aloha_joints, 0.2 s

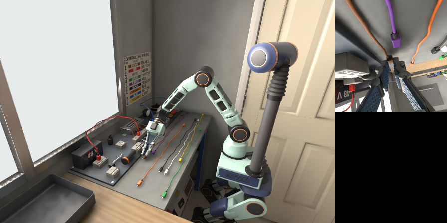R joints -13 32 -13 111 73 68 40, 485 245 35, -1 82 -57, -100 -2 -1, 12. Torso joints 231. Base. Camera 47 1017 678, 35 -85 -40, -92 -39 3
[-0.225, 0.563, -0.235, 1.942, 1.276, 1.181, 0.695, 0.09, 0.231, 0.000, 0.000, 0.000]

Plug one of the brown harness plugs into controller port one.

[-0.238, 0.508, -0.254, 1.882, 1.162, 1.214, 0.723, 0.00, 0.231, 0.000, 0.000, 0.000]
